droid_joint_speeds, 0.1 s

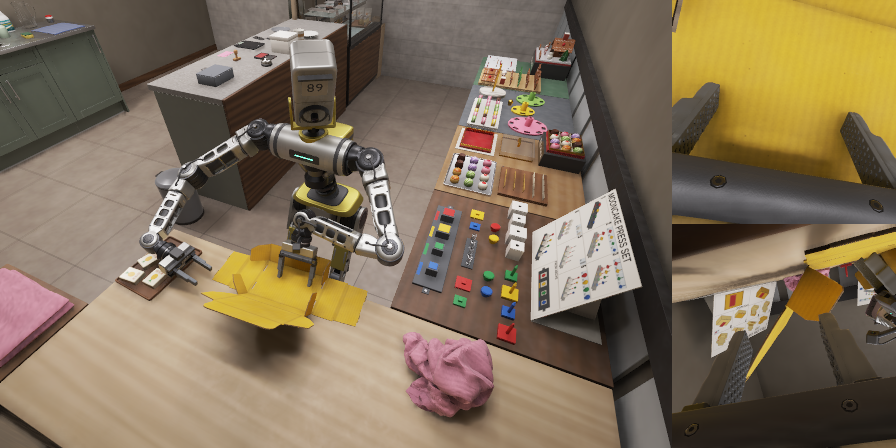R joints 61 41 -76 55 155 -72 77, 536 -155 908, 2 97 -24, -100 2 0, 56. L joints 58 36 -83 130 30 -99 93, 387 107 868, 53 6 -85, 12 -99 0, 100. Torso joints 402. Base. Camera 944 540 1780, -65 -32 -69, -45 89 0

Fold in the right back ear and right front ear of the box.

[0.00, 0.01, 0.00, 0.02, 0.00, 0.02, 0.01, 0.49, -0.02, -0.35, -0.02, -0.14, 0.00, -0.07, -0.04, 0.09, 0.000, 0.000, 0.000, 0.00]
